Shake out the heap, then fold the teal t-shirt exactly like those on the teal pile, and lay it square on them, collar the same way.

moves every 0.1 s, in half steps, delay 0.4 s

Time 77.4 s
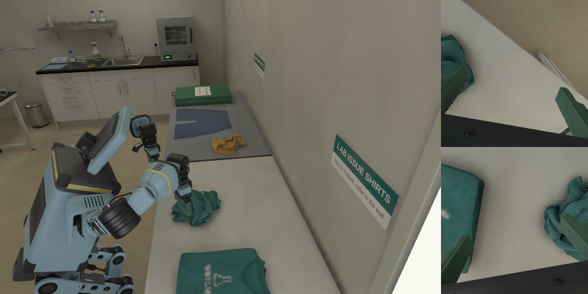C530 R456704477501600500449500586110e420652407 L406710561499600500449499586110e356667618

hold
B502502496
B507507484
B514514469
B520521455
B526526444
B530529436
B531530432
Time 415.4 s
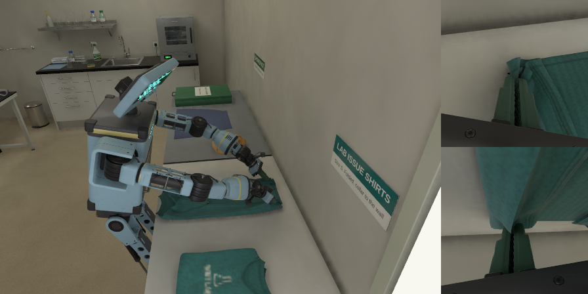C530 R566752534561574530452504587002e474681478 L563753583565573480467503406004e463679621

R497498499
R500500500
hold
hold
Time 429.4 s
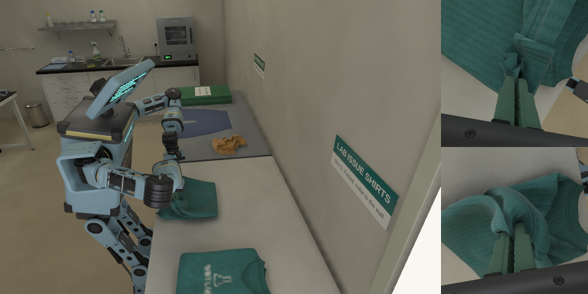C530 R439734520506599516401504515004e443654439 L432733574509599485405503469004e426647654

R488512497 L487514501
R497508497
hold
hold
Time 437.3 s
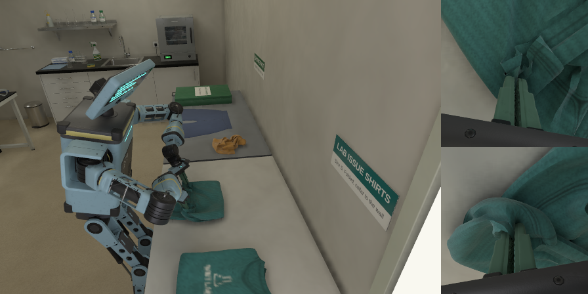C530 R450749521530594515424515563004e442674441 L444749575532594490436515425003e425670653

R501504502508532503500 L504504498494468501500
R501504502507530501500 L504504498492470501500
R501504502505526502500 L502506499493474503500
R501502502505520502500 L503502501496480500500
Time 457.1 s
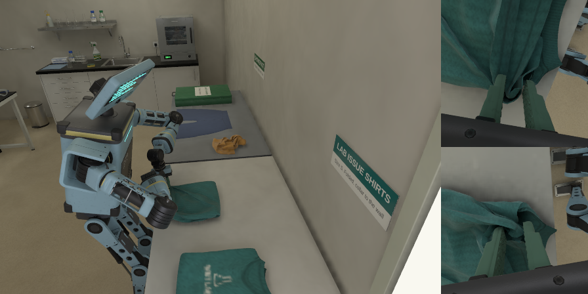C530 R421753522515599508402516489023e440685448 L415754572516599495402515487023e423682649

R500486500501500502500 L500486500499500503500
R500472500501500506503 L500470500499500507504
R502458499498498512500 L500456500498502512500
R504450498497498519509e514456492 L504446498499502518508
R509450496499498522500 L514444498498502520500
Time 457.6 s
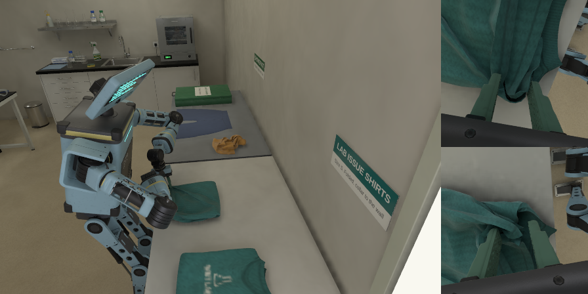C530 R421753522515599508402516489035e440685448 L415754572516599495402515487035e423682649

R516454496500498522503 L524450494496502521503
R516466496499500518500 L521464493494502518500
R512480497499500513500 L517478495497500512500
R506492499 L510490498
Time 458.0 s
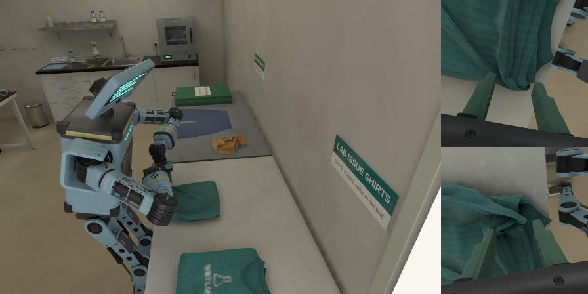C530 R421744522506600507401507488047e442679446 L416745572508600494401507488047e424676651

R502498499
L500500500500500500500
hold
L498502501
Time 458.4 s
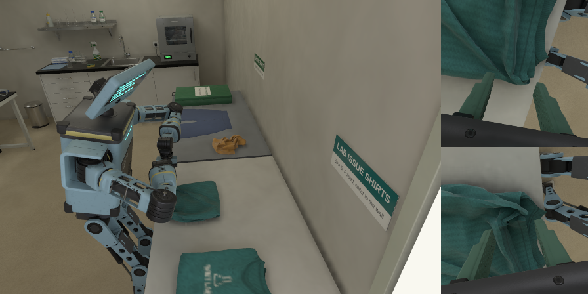C530 R424737521493599508401494488050e443672442 L420737571494599491401493488050e425669652

R501508502500500496500 L494512502500500496500
R499516503500500489500 L490524502502500490497e502510495
R495526504498502486500 L484540503505500487500e503522488
R493538505498502481503 L482550503506498482500e502536484
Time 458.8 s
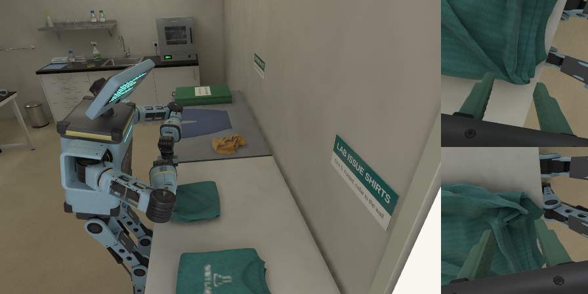C530 R425736521492599508401493488050e442672442 L420736571494599491401493489050e425669652

R493548503498500481500 L484556503506498482500e499542483
R492552501497500484500 L486556502505498485500
R496554502499502487500 L489550500505500487500
R494556501499502492500 L494542501505500491500
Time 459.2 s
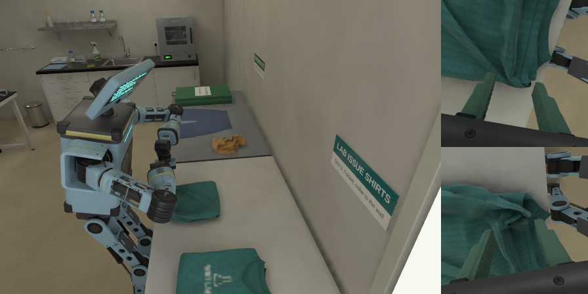C530 R424741522501600507401502488050e443675444 L418743571502600493401501488047e425672651

R497534499498500494500 L497524499502500495500
hold
R500500500 L500500500500500500497
L500500500500500500496
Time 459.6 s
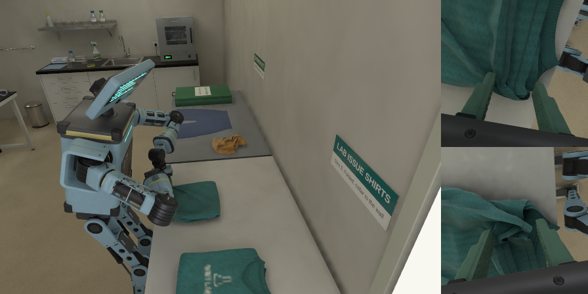C530 R422753522512599505401512489053e442683448 L415754572513599497401512488047e424681647

L500500500500500500490
L498500501500500500503
hold
L500500500
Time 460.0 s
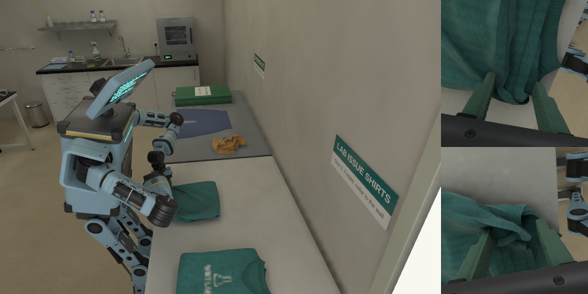C530 R422756522514599504402514488053e441686449 L415756572514599498402514488043e424684646

hold
hold
R494500501 L496500500
R487502499 L489502500
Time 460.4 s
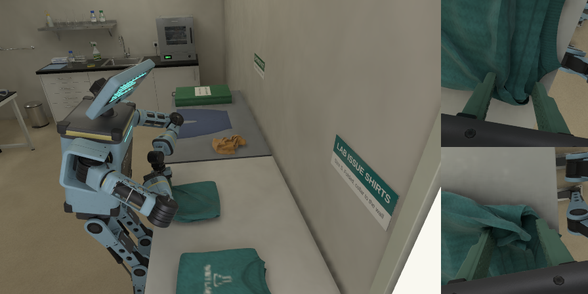C530 R422756522513599504402514488053e441686449 L415756572514599498402514488046e424684646

R482502499 L487502499
R482502499 L488502498
R484506498 L490506498
R486510497 L491510499
R491514499e499504503 L494514501
R496516500e499504503 L496516502
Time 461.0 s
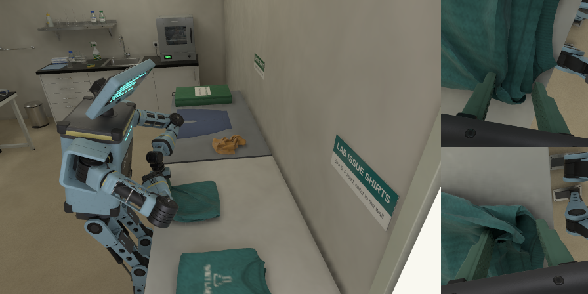C530 R420756522514599504402514489053e441687450 L413757572514599498402514488046e424685646

R500516500e497506499 L500514500
R500514500e497506499 L500512500
R500510500e497504499 L499510498
R500508500e497504499 L500508500
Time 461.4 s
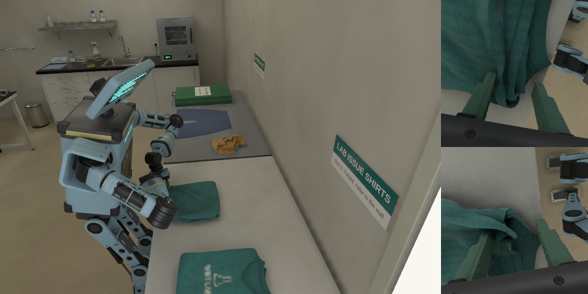C530 R417758521513599504402514488053e440689451 L411759571514599498402514488046e423686645

R500506500e499502498 L500506500
Re502500499
hold
hold
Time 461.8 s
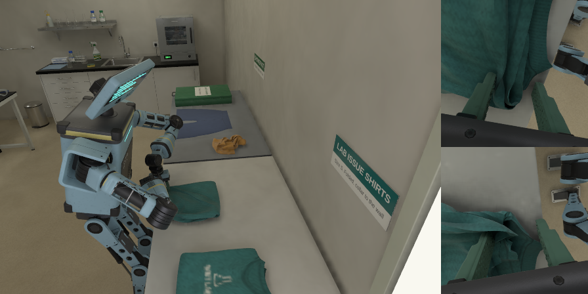C530 R417761521514599504402514488053e439690451 L411761571514599497402514488046e422688645

R503502501500500500492 L503504501501500502493
R505504502500500500484 L504504500501500502487
R507504501 L504506500
R506504499501500502490 L503506501501500502490
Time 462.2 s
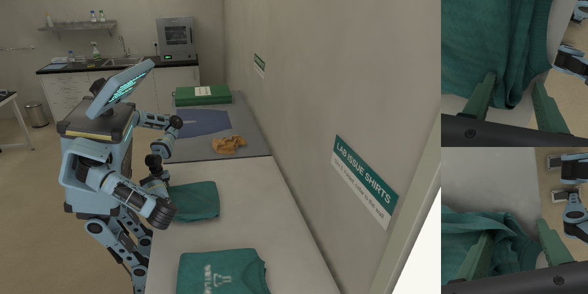C530 R417761521514599504402514489054e439690451 L411761571515599498402514488046e423688645

R506506499501500502490 L505506502501500502490
R506506499499500503490 L503508503499500503492
R506506499 L505508502
R506510499499500503492 L505510502501500502491
